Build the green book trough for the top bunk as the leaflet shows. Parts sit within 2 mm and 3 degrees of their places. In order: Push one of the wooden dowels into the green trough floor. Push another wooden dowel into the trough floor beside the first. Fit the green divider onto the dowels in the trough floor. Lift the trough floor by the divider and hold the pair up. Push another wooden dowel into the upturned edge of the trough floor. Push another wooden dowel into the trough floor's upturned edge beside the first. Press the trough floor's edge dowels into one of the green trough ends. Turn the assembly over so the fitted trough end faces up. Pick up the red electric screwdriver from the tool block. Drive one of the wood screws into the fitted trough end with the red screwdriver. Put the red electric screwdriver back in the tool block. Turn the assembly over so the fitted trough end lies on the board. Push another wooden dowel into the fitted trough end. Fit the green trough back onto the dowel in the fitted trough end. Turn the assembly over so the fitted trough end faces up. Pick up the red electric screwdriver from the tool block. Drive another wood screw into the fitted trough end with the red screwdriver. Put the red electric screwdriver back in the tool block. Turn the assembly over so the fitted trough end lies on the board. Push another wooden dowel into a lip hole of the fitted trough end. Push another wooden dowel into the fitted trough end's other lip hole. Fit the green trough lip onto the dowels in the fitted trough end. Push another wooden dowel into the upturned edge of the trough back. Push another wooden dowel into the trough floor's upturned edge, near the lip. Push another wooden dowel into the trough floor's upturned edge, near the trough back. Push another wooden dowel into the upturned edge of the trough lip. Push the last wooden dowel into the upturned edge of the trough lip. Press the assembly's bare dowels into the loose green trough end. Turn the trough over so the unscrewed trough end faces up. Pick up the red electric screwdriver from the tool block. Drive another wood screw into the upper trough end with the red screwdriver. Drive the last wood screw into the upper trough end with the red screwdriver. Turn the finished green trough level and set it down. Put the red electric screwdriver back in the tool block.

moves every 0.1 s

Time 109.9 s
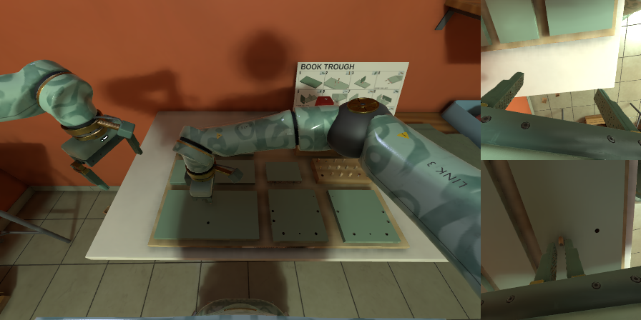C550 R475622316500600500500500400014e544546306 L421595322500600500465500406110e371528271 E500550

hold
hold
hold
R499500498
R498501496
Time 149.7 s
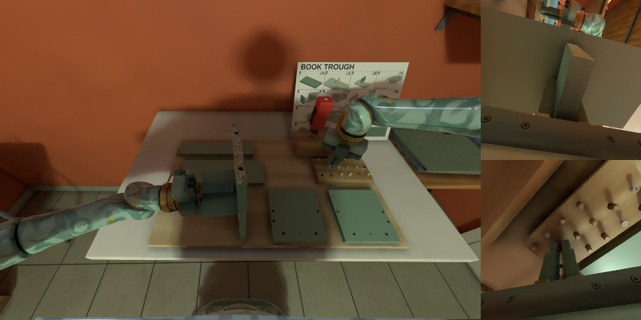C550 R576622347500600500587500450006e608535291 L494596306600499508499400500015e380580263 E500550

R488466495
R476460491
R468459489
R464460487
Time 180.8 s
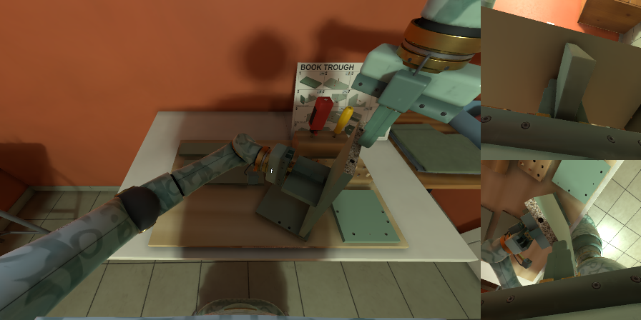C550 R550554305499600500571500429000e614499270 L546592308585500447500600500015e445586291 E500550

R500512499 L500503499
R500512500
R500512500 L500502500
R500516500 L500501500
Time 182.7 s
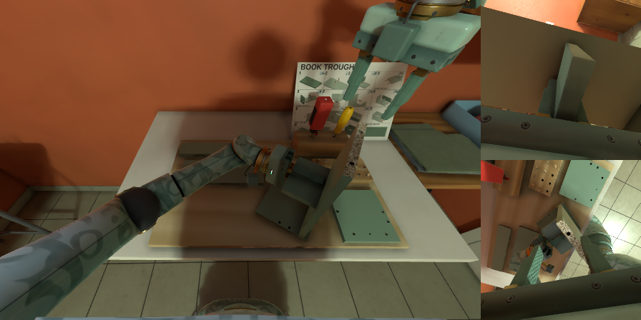C550 R553546322502600499556498417060e607495275 L546593308585501447499600500015e445586291 E500550

R509516549501514500500
R509517548501515500500
R508518548501514500500 L500498500
R507520548501514500500 L499493500
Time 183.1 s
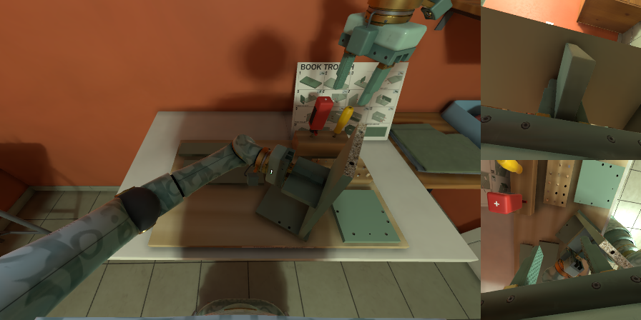C550 R557553343502600498538498407060e599499285 L546593308585501447499600500015e444586291 E500550

R507520548502514500500 L499487499499500500500
R507521547502515500500 L497479499494500503500
R507522546502515500500 L496477499489500507500
R508526545501515501500 L495481500486500509500
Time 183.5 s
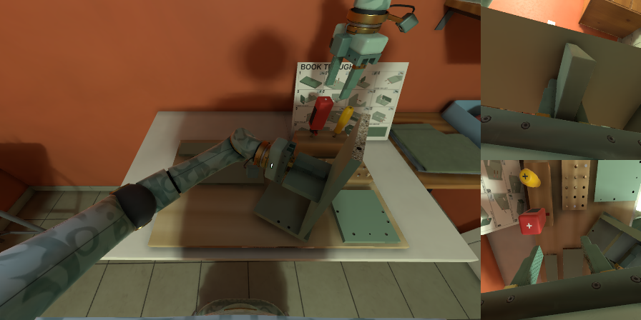C550 R560561360501600498520498402060e587507296 L545588308585501447495600494015e442585292 E500550

R508528542501515501500 L495487501485500509500
R506524530502512501500 L496492500484500509500e496499501
R503517518502507500500 L496494499484500510500e497499500
R502508507501503500500 L497495498485500510500e497498501
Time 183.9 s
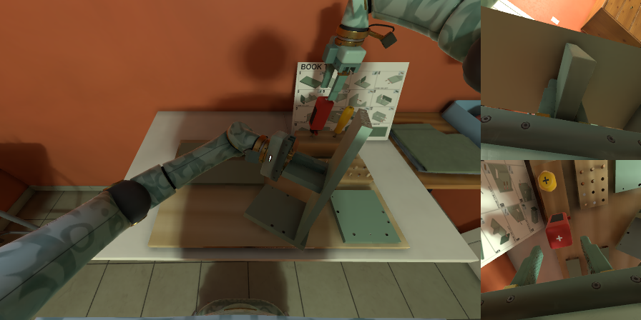C550 R563573376500600499500499400060e574518304 L543583309585503448478592469015e439583293 E500550

L497496498485500510500
R500500500 L498498499484500510500
L498498499484501510500
L498498499485501510500
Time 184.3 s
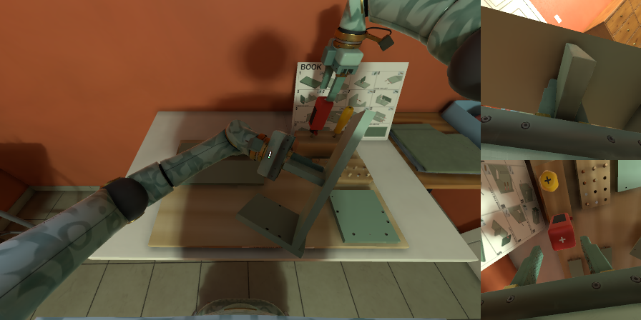C550 R564573376500600499499499400060e573519305 L542583309584504447464578449015e438582294 E500550

L498498499485500510500
L499498499484500510500
L499498499484500510500
L499498499484500511500
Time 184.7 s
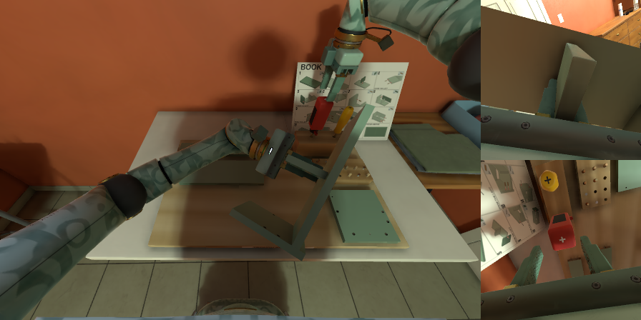C550 R564573376500600499500499400060e573519305 L542583309584505446453558433015e438581295 E500550

L498499498484501511500
L498499498484501510500
L499498499484500510500
L500498499484500511500
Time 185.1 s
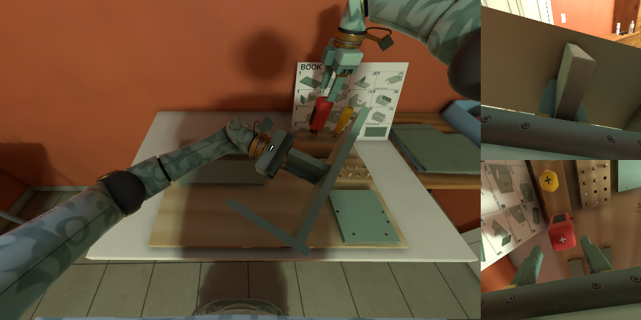C550 R564573376500600499500499400060e573519305 L541583308583506444446532423015e437579296 E500550

L499498498483501511500
L499498498483501510500
L499498499484500510500
L500498499484500511500
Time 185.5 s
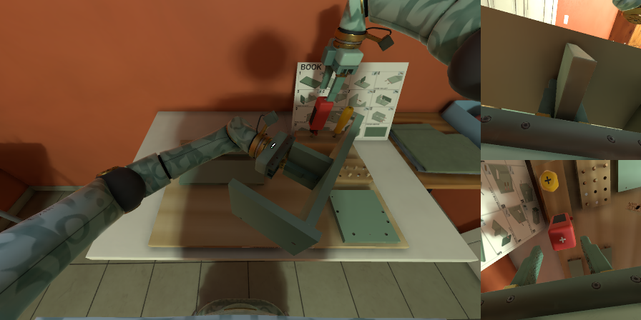C550 R564573376500600499499499400060e573519305 L541583308582506443442504418015e438577297 E500550

L500498499484500511500
L500498499484501510500
L499498499484501510500
L499498498484500511500
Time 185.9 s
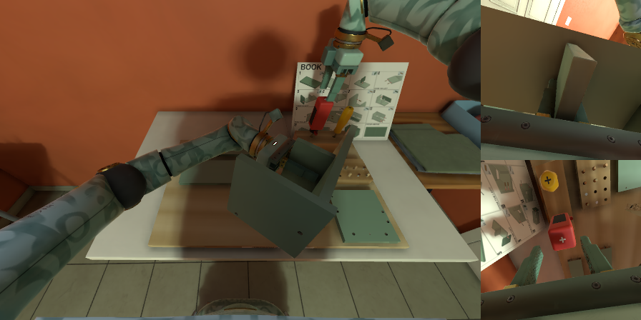C550 R564573376500600499499499400060e573519305 L541583308580506441443479420015e438576298 E500550

L499498498484500511500
L499498499484501510500
L499498499484501510500
L500499499484500510500
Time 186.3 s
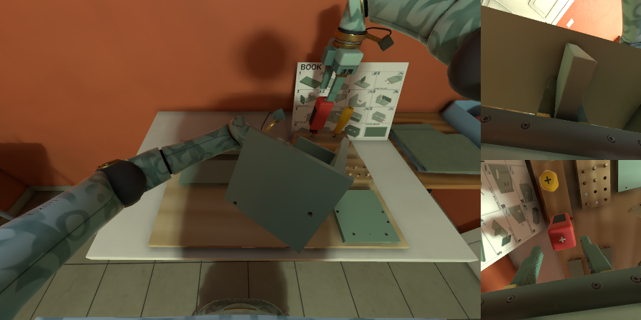C550 R564573376500600499499499400060e573519305 L541583308579505439450449430015e439574299 E500550

L499498499484500510500
L499498498484501511500
L499499498484501511500
L498499499484500510500e501502499
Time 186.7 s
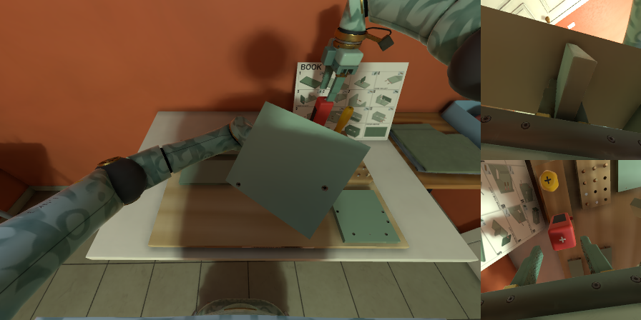C550 R564573376500600499500499400060e573519305 L540583308578504438460426445015e439573300 E500550

L498500499484500510500
L497500499484501510500
L497501498485501510500
L496502499485500510500
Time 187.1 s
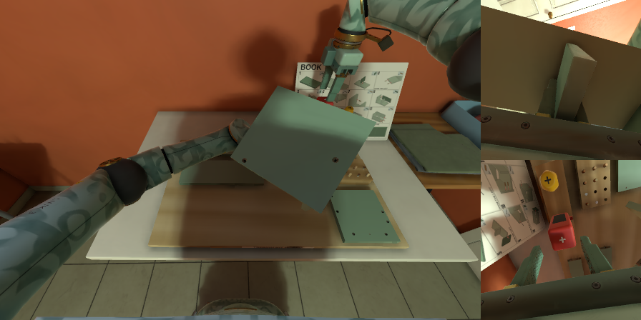C550 R564574376500600499500499400060e573520305 L539585308578502437473410465015e439574299 E500550

L495504498485500510500
L492508498485501510500
L489513498485501511500
L487518499485501510500
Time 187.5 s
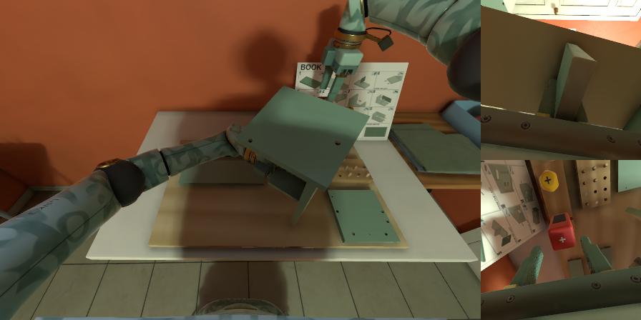C550 R564574376500600499500499400060e573520305 L536589307577500436489401487015e438574299 E500550

L486521499487501509500
L491517498492501505500
L497511498497500502500
L500505498
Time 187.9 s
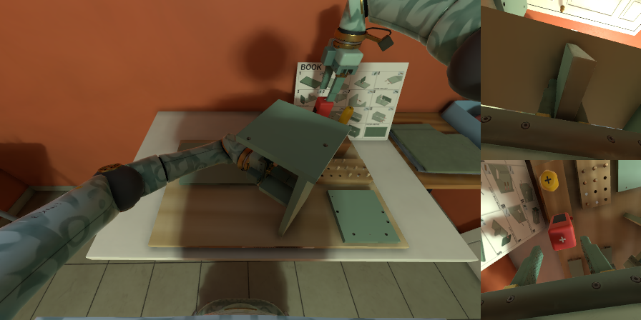C550 R564574376500600499500499400060e573520305 L532597307577499436498400500015e437577298 E500550

hold
hold
hold
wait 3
R500498499
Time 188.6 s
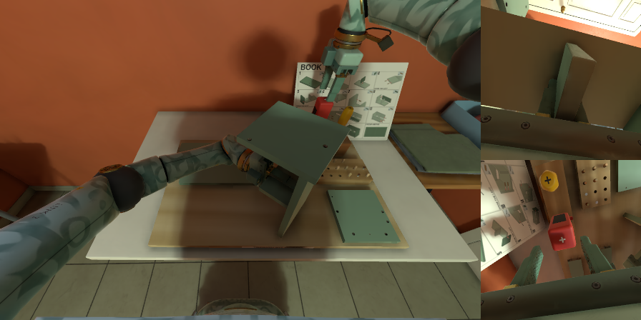C550 R564574376500600499500499400060e573520305 L532597307577499436498400500015e437577297 E500550

hold
hold
hold
hold
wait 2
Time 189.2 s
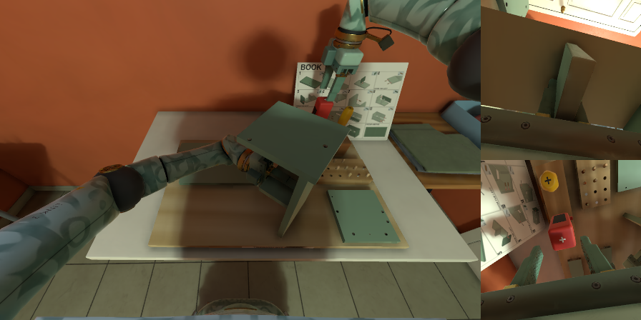C550 R564573376500600499499499400060e573519305 L532597307577499436498400500015e437577297 E500550

R500513498501500500500
R501527497
R501539497
R500543499
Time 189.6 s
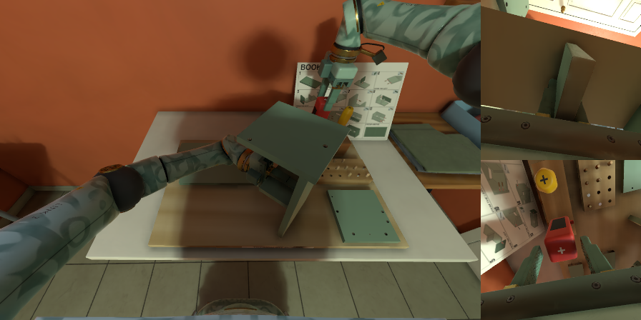C550 R564581376500600500500500400060e578523305 L532597307577499436499400500015e437577298 E500550

R499537500
R500525500
R500512499
hold
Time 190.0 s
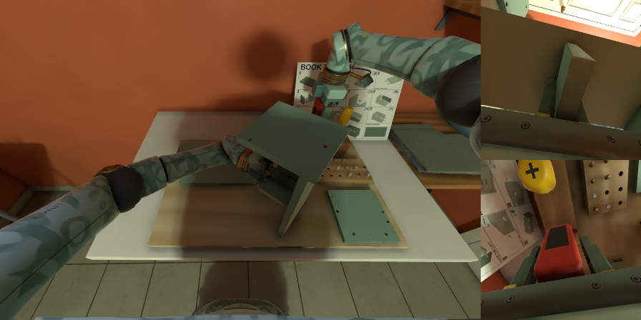C550 R564596376500600500500500400060e578530305 L532597307577499436498400500015e437577297 E500550

R500499499
R500499499
R500499499500500500460
R500499499500500500460
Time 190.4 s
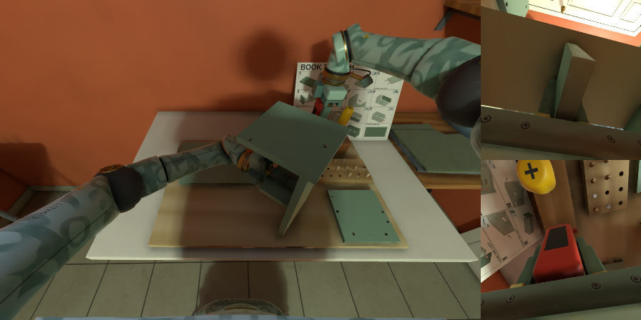C550 R564596376500600500500500400041e578530305 L532597307577499436499400500015e437577297 E500550

R500499499500500500460
R500499499500500500490
R500487499500500500490
R500467499500500500490
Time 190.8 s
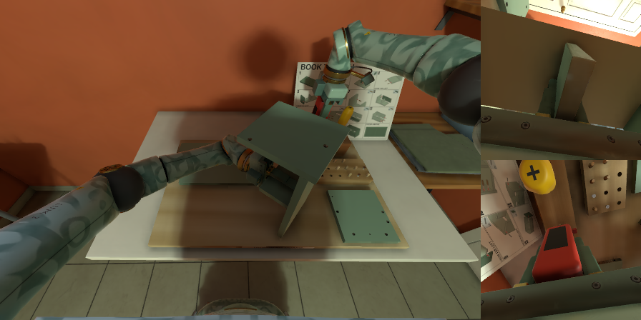C550 R564594376500600500500500400042e578529305 L532597307577499436499400500015e437577297 E500550

R499449499501500500500
R499443498
R501454489
R504474474
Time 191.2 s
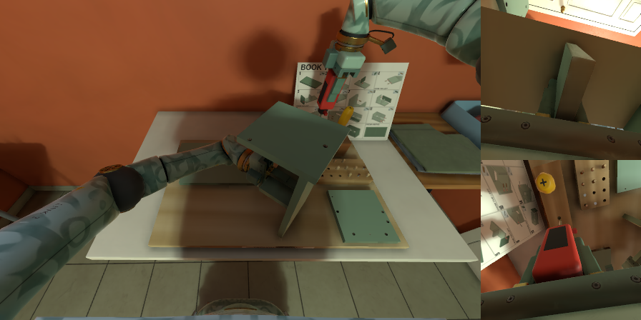C550 R564573373500600501499501400042e579518303 L532597307577498436498400500015e438577297 E500550

R507493459
R507505450499500500500
R505514447e545493471
R504520448
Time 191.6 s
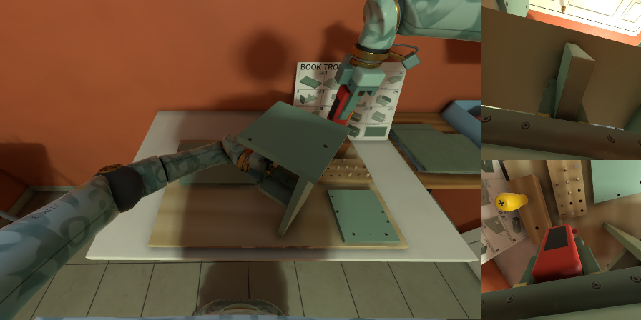C550 R567576353500600501500501400042e600511291 L532597307577499436499400500015e437577298 E500550

R504521457
R502518477
R500513492
R499506499
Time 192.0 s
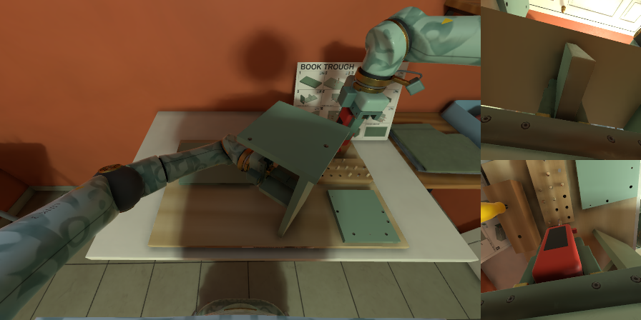C550 R568583344500600500500500400042e608514286 L532597307577499436499400500015e437577297 E500550

hold
hold
hold
hold
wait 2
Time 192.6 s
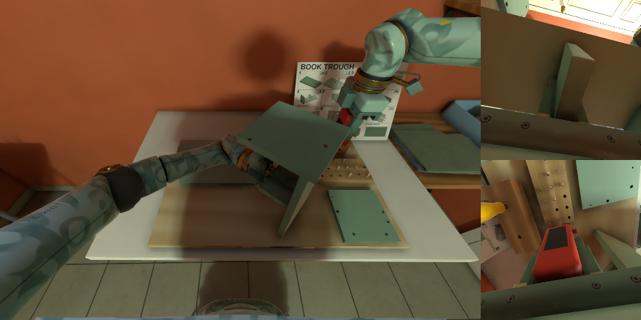C550 R568584345500600500500500400042e608514286 L532597307577499436499400500015e437577297 E500550

hold
hold
hold
hold
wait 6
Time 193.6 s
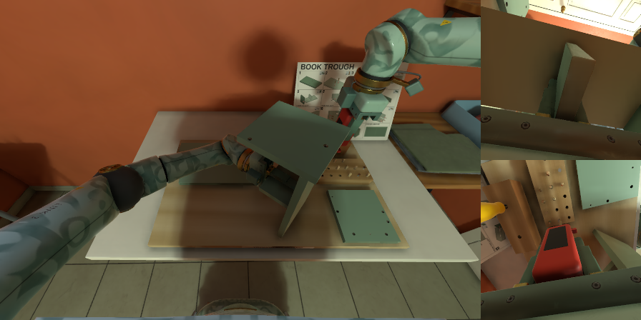C550 R568584345500600500500500400042e608514286 L532597307577499436499400500015e437577297 E500550

hold
hold
hold
hold
hold
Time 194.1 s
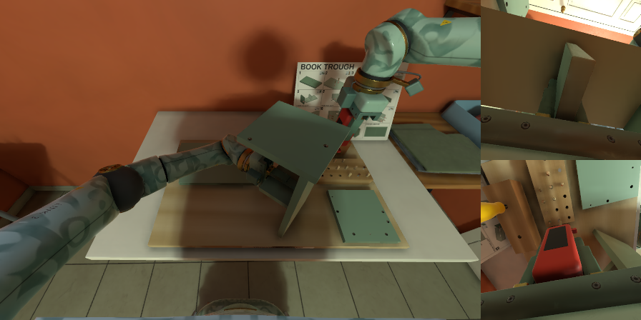C550 R568584345500600500500500400042e608514286 L532597307577499436499400500015e437577297 E500550

hold
hold
hold
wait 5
R497503502
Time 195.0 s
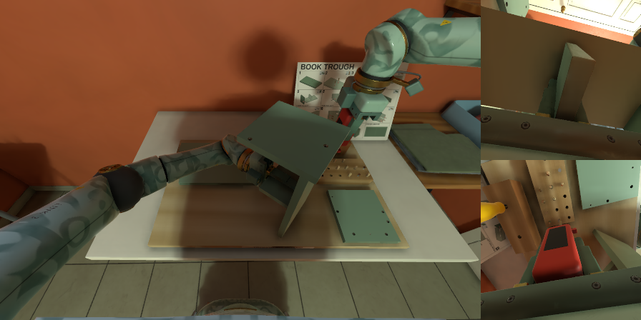C550 R568584345500600500500500400042e608514286 L532597307577499436499400500015e437577297 E500550

R495508504
R496508503
R498505501
R499504499
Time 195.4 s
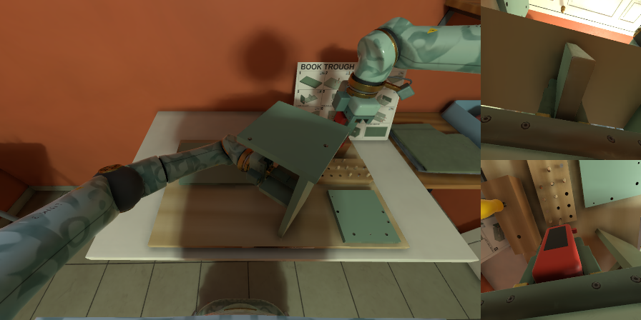C550 R566587346500600500500500400042e606516288 L532597307577499436499400500015e437577297 E500550

R500504499
R500503499
hold
hold
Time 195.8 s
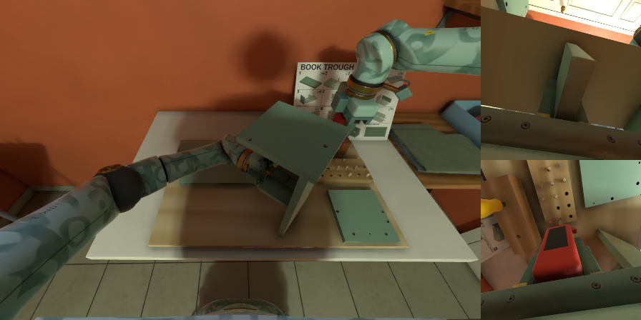C550 R566588346500600500500500400042e606516288 L532597307577499436498400500015e437577298 E500550

hold
hold
R500501499
R500494499
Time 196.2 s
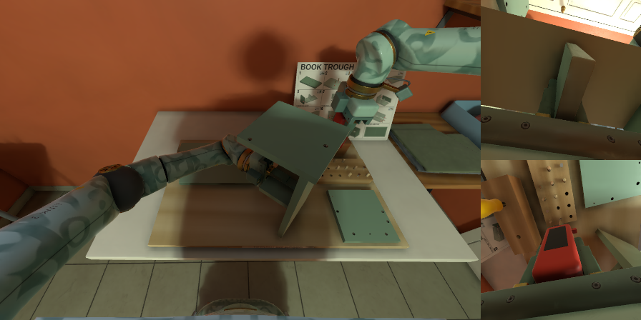C550 R566587346500600500500500400042e606516288 L532597307577499436498400500015e437577298 E500550

R500483499
R500464499
R499451496
R497451484
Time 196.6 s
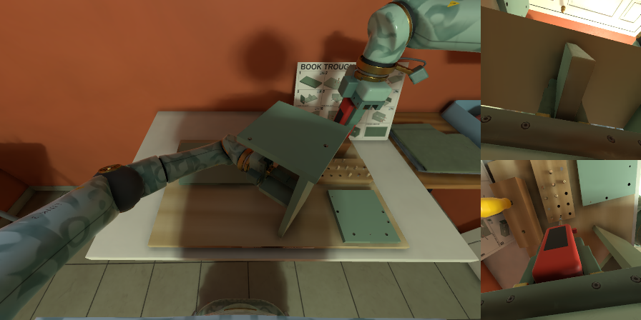C550 R566575346500600500500500400042e606510286 L532597307577499436499400500015e437577297 E500550

R496458471
R496463462
R494464459
R492464458
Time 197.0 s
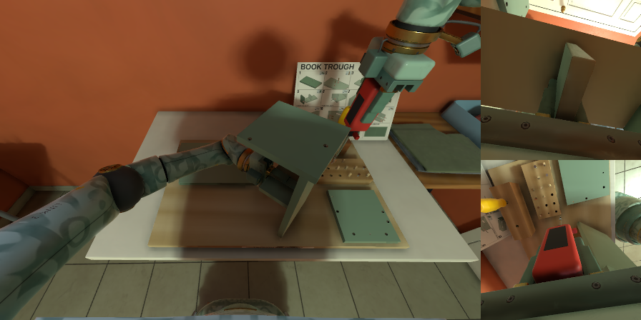C550 R564560334500600501500501400042e611503276 L532597307577499436499400500015e437577297 E500550

R491464459
R491463461
R489462462
R487460465
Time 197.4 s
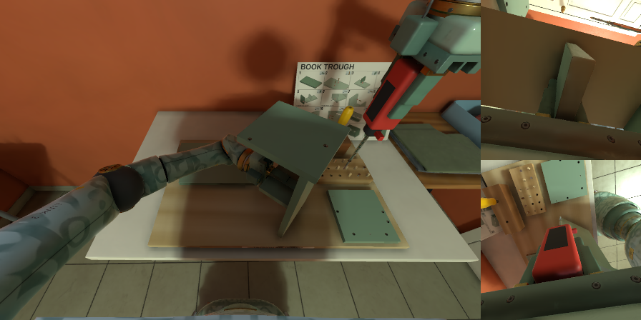C550 R561545318500600501500501400042e614497268 L532597307577499436499400500015e437577297 E500550

R486458468e493478485
R484455473e489479490
R483453478e486481496
R480453486
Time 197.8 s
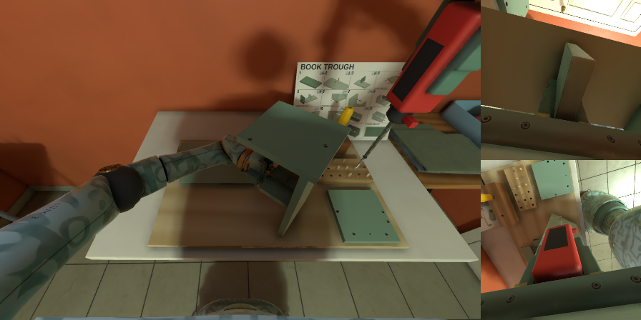C550 R554525305500600500499500400042e610489263 L532597307577499436499400500015e437577298 E500550

R475453492
R466461499
R461473505
R470489506500500501500
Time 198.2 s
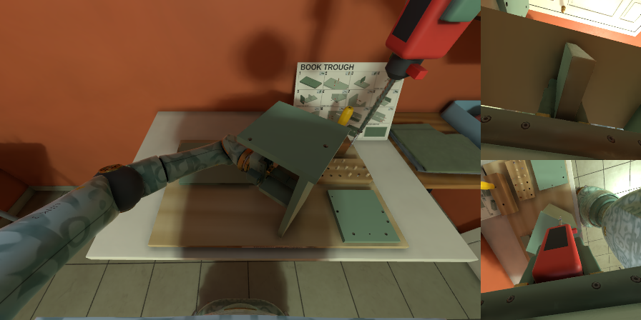C550 R541509305500600500500500400042e596478266 L532597307577499436499400500015e437577298 E500550

R484501503
R496504500
hold
hold
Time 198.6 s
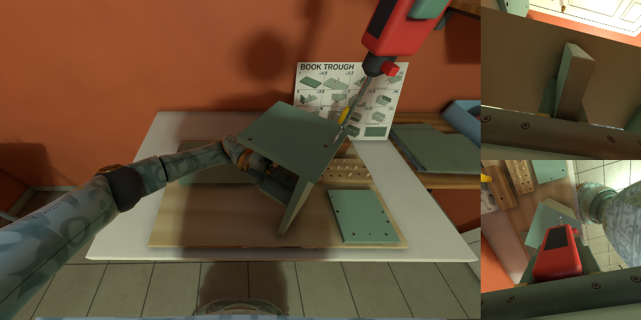C550 R537510306498600500499500400042e594478268 L532597307577499436499400500015e437577298 E500550

R499499499
hold
hold
hold
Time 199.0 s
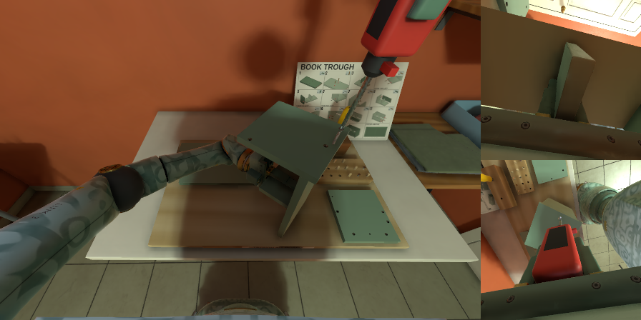C550 R537510306499600500499500400042e594479268 L532597307577499436499400500015e437577297 E500550

hold
R496501502
R494504504
R495506503
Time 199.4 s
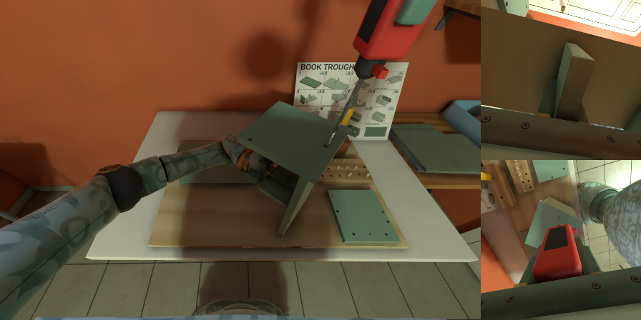C550 R535511307499600500499500400042e593479269 L532597307577499436499400500015e437577297 E500550

R498509500
R500515499
R500520499
R500514499
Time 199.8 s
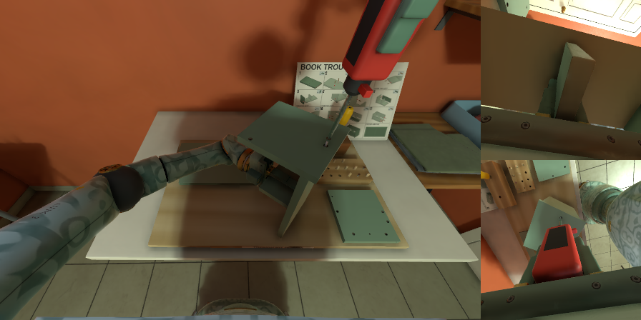C550 R535517307499600501499501400042e595482271 L532597307577499436499400501015e437577298 E500550

R500508498
R500508499
R500509500
hold
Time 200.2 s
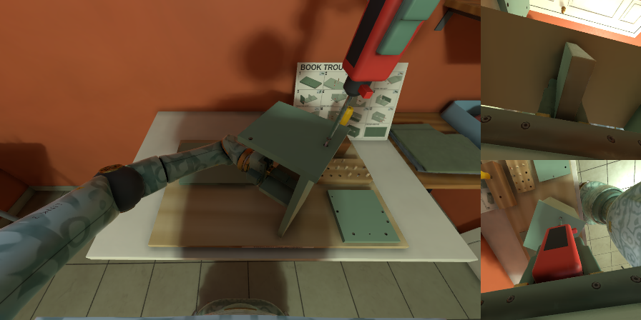C550 R535517307499600501500501400042e595482272 L532597307577499436499400500015e437577298 E500550

hold
R500509499
R500509500
R500510500
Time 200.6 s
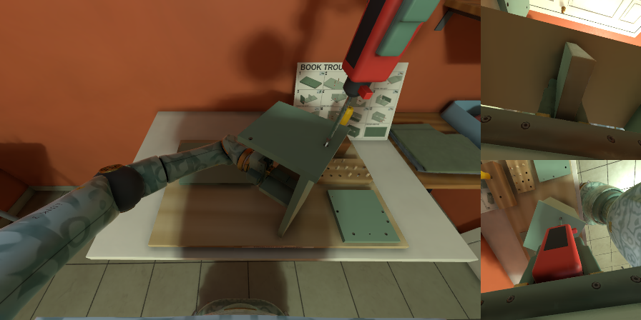C550 R535517307499600501500501400042e595482272 L532597307577499436499400500015e437577298 E500550

hold
hold
R500510499
hold
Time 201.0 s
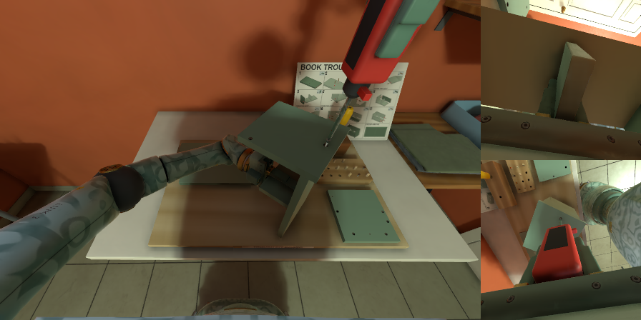C550 R535518307499600501500501400042e596482272 L532597307577499436499400500015e437577298 E500550

hold
R500510500
hold
hold
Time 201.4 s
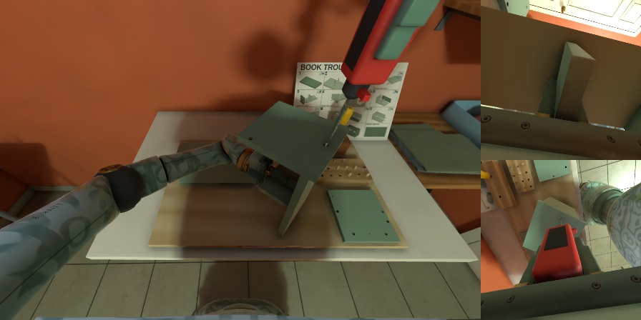C550 R535518307499600501500501400042e596482272 L532597307577499436499400500015e437577298 E500550

hold
R500509499
R499510499
hold
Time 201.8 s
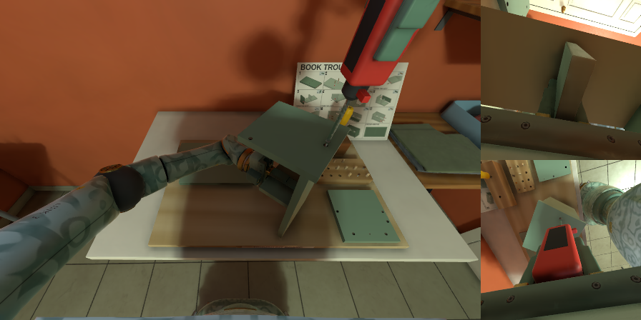C550 R535518307499600501500501400042e596482272 L532597307577499436499400500015e437577298 E500550

hold
R500510500
hold
hold
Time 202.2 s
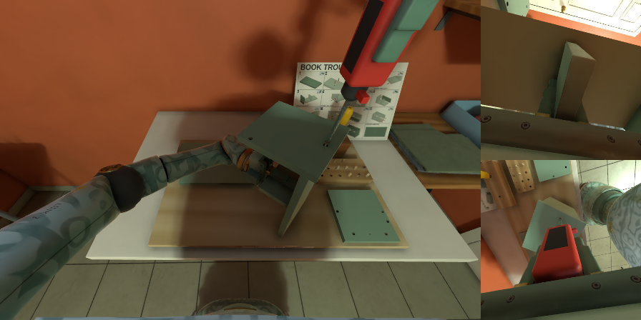C550 R535519307499600501500501400042e596482272 L532597307577499436499400500015e437577298 E500550

hold
R500509500
R500509499
R500509499
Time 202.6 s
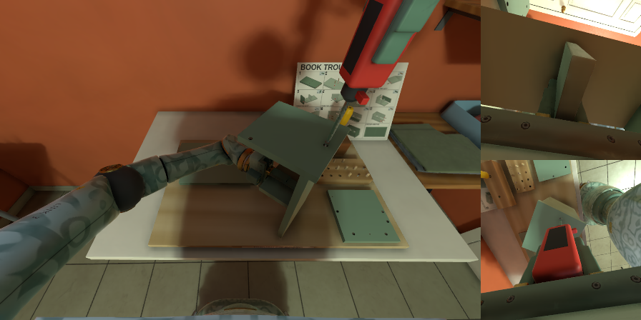C550 R535519307499600501500501400042e596483272 L532597307577499436499400500015e437577298 E500550

R500509499
R500509500
R500510500
hold
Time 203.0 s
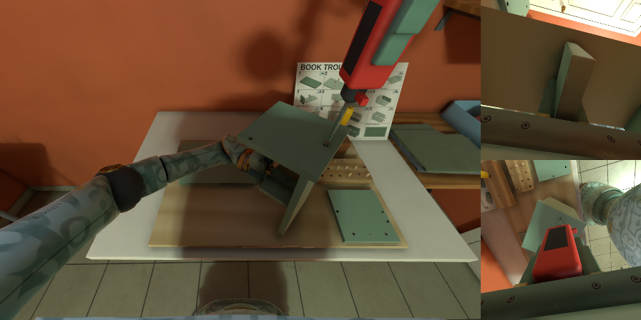C550 R535519307499600501501501400042e596483272 L532597307577499436499400500015e437577298 E500550

hold
hold
R500509500
R500509500
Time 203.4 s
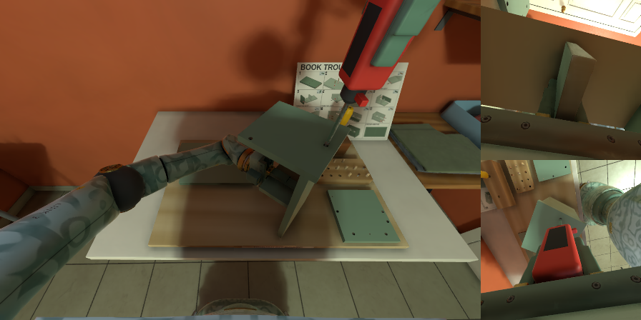C550 R535520307499600501501501400042e596483272 L532597307577499436499400500015e437577298 E500550

hold
R500509500
hold
R500509500
